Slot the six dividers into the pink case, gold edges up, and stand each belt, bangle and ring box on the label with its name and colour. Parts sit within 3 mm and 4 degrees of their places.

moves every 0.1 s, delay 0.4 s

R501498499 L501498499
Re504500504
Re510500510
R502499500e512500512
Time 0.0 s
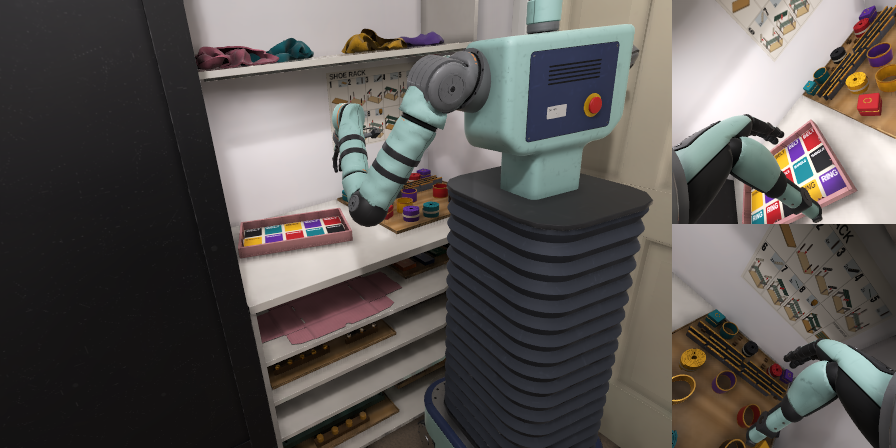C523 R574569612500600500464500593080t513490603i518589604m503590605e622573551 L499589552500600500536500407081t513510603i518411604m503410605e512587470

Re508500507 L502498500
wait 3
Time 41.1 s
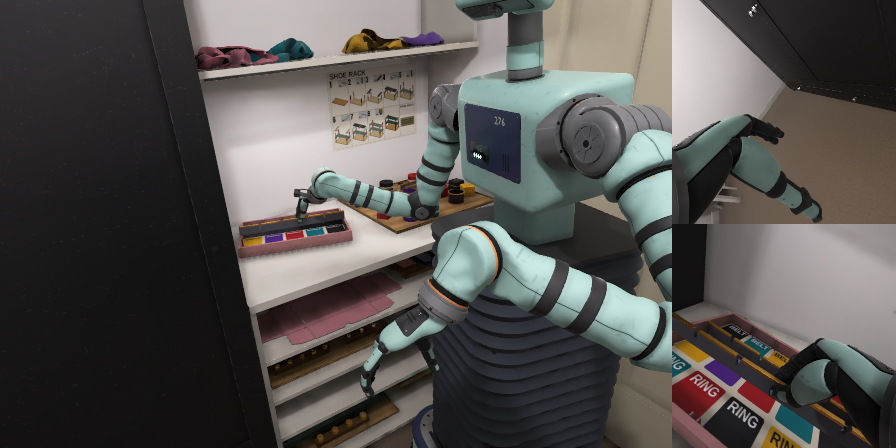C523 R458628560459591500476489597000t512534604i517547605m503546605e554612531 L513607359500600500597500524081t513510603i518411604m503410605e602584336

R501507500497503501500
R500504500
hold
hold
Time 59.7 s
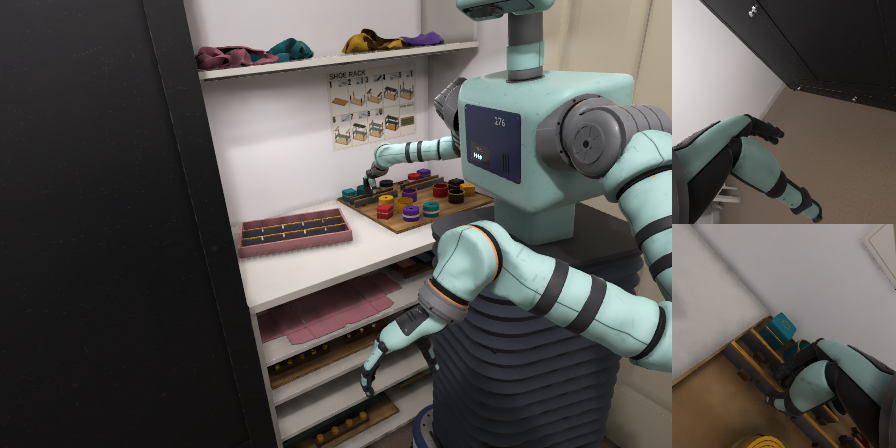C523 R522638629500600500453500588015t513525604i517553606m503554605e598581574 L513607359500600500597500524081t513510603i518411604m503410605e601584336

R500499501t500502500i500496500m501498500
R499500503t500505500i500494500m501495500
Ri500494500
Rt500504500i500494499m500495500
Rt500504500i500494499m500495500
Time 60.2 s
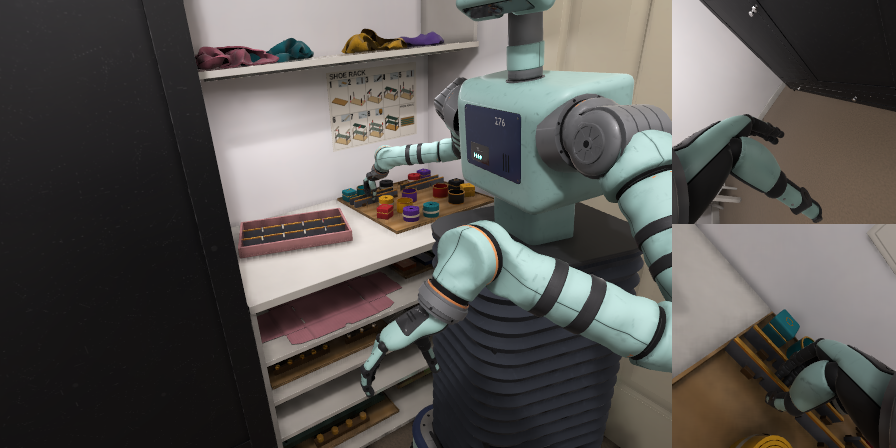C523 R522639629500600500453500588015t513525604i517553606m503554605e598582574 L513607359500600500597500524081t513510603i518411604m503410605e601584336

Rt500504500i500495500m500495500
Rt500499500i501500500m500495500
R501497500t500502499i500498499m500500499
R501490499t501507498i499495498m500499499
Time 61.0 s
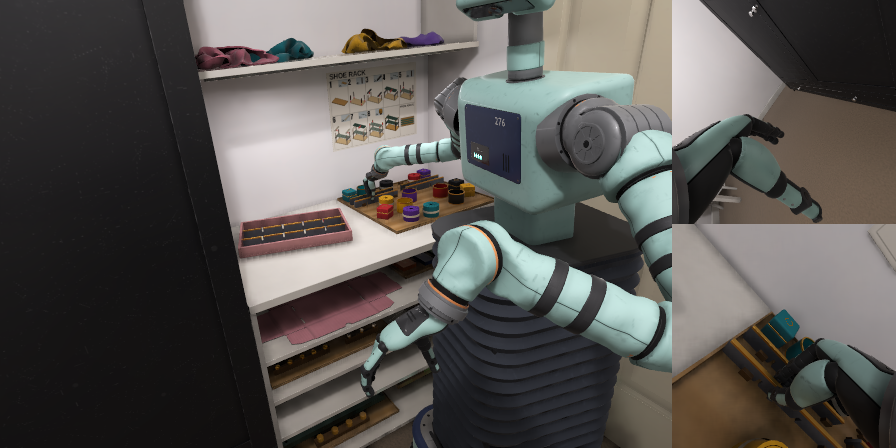C523 R522639630500600500453500588002t513529605i518543606m504545605e598581574 L513607359500600500597500524081t513510603i518411604m503410605e601584336

R471476475500486499500t503513496i500494497
R464486471500482499500
R462495469500481499500
R462498468500482500500
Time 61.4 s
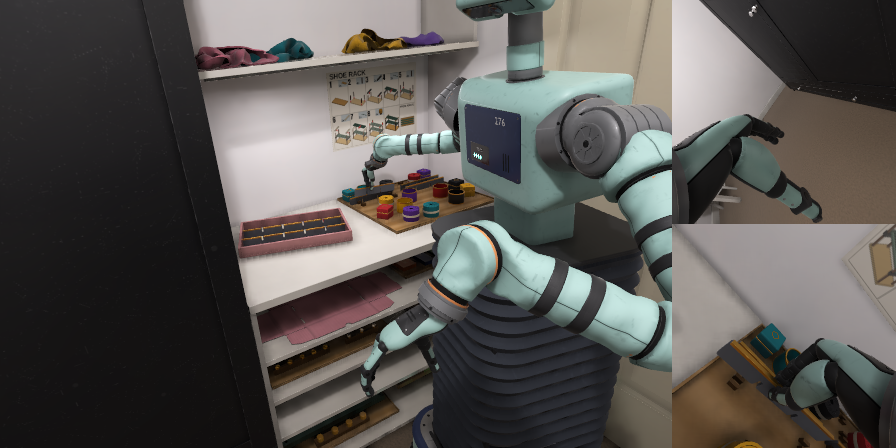C523 R520625628500600500450500587000t512531604i518542605m504545605e599575578 L514607359500600500597500524081t513510603i518411604m503410605e601584336

R462498468500482500500
R462498468500482500500
R463498469500482500500
R463498469501481500500
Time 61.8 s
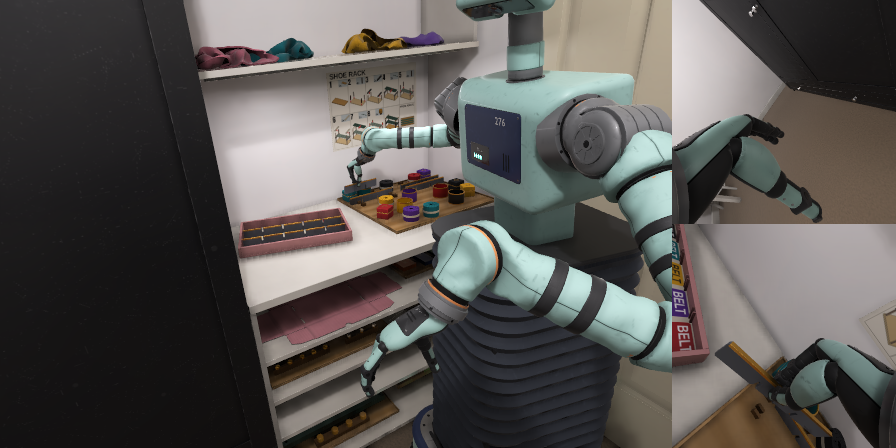C523 R504620614502600501429500570000t512530605i518542605m504545605e591573581 L513607359500600500597500524081t513510603i518411604m503410605e601584336

R463498468501481501500
R463497468500482501500
R463497469500482500500
R463498469500482500500
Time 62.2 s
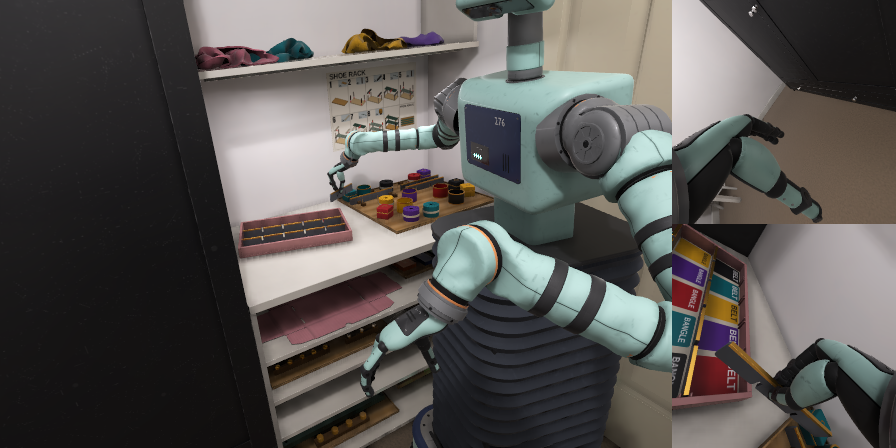C523 R487621600502600502412501548000t512530605i518542605m504545605e579574583 L513607359500600500597500524081t513510603i518411604m503410605e601584336

R463499468500482501500
R462501467500482501500
R461503467500482500500
R463508468500484500500
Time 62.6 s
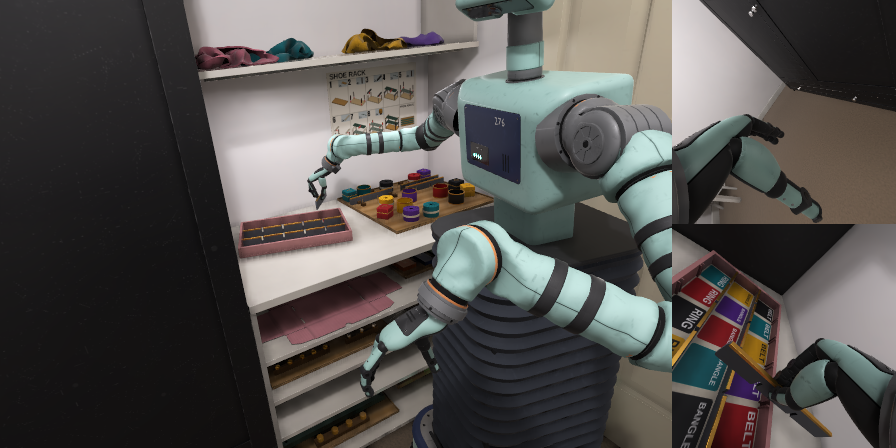C523 R470620586501600504402501521000t512530605i518542605m504545605e564574583 L513607359500600500597500524081t513510603i518411604m503410605e601584336

R466512470500487501500
R475513477500492501500
R485512486500496501500
R494507493t504514496i499495498m500496499
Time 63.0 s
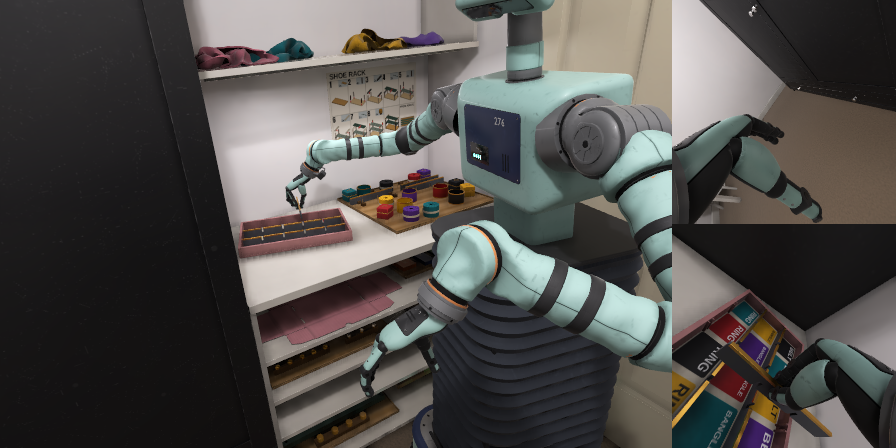C523 R452622572500600505400501494000t512530605i518542605m504545605e546576577 L513607359500600500597500524081t513510603i518411604m503410605e602584336

hold
hold
hold
hold
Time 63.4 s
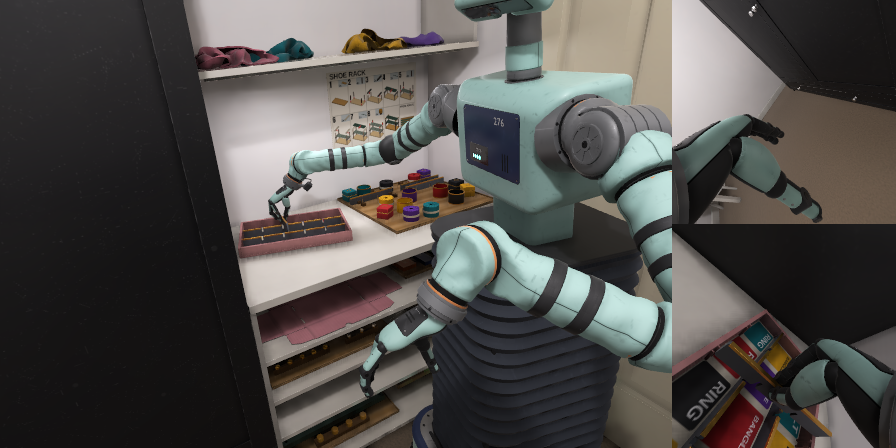C523 R442628563499600505402500483000t512530605i518542605m504545605e538580570 L513607359500600500597500524081t513510603i518411604m503410605e602584336

hold
hold
R502498501
hold
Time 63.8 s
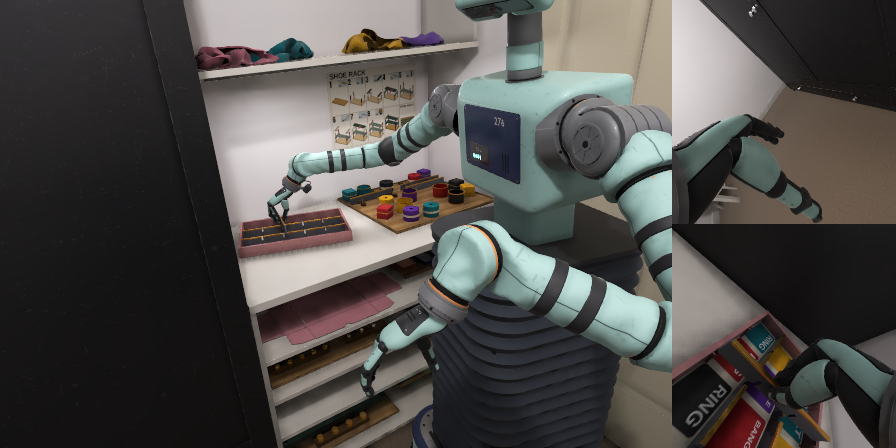C523 R442629563499600505402500483000t512530605i517542605m503544605e538580570 L513607359500600500597500524081t513510603i518411604m503410605e602584336

hold
hold
R501494500
R501490500
R501489500
